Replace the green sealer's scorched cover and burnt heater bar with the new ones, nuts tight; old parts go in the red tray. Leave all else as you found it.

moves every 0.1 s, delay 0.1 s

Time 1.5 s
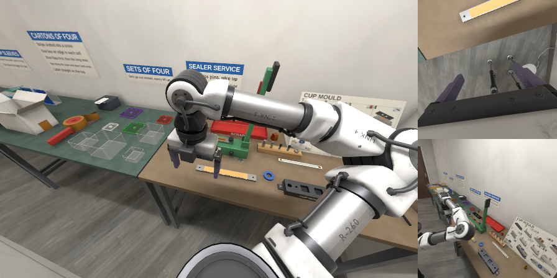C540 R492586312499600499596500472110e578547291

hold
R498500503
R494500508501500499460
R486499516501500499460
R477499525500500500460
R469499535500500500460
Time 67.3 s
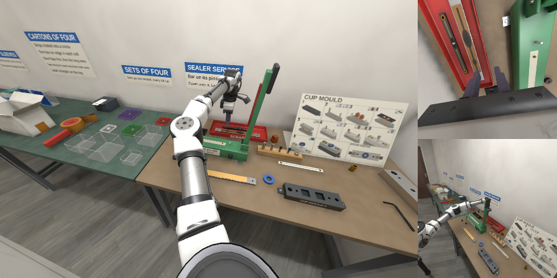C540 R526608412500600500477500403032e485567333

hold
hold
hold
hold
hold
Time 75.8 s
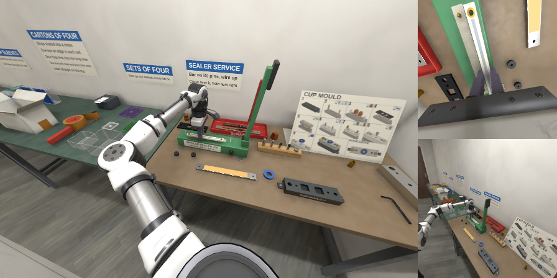C540 R490615387500600499475499403015e445574311

hold
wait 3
R502500503
R504500507
R506500510e509496508
R507499512
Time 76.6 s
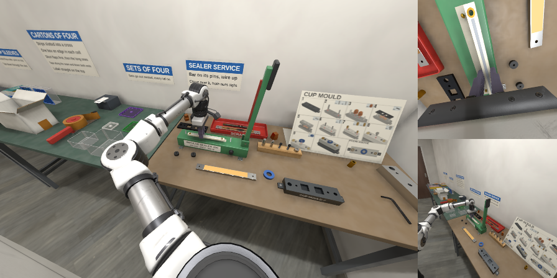C540 R491615389500600499475499403015e446574312

R505499509501500500500
R503501506
R501502503
R501504501
R500506499
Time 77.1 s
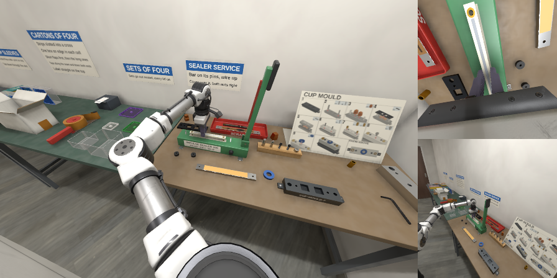C540 R493616393500600500475500403015e450574315

R500507499
R500506500
R500505500
hold
hold
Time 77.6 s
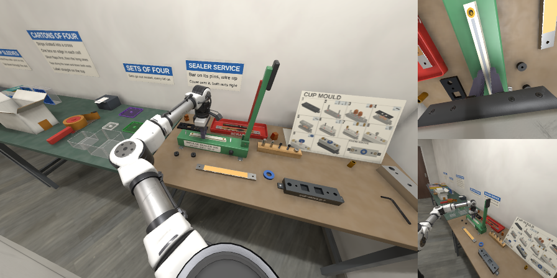C540 R493619393500600500475500403015e449576315

hold
R500500500500500500513
hold
hold
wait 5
R500497500
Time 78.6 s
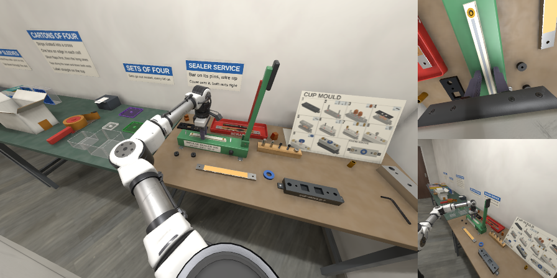C540 R493619393500600500475500403028e449576315

R500492500
R501484498
R502479495500500500518e499487497
R505476486
R510477476499499500500
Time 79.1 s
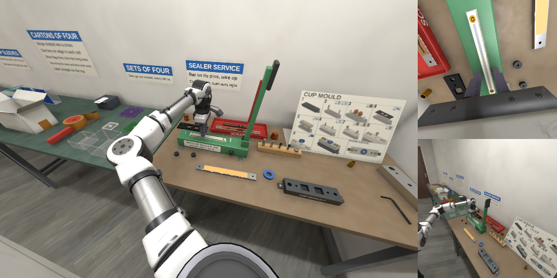C540 R494612391500600500475500403028e449573314

R515482464e487489486
R519488454500499499500e482482479
R521497448500498499500e481484477
R521506446499498500500e483494480
R521517449498498500500e486504485
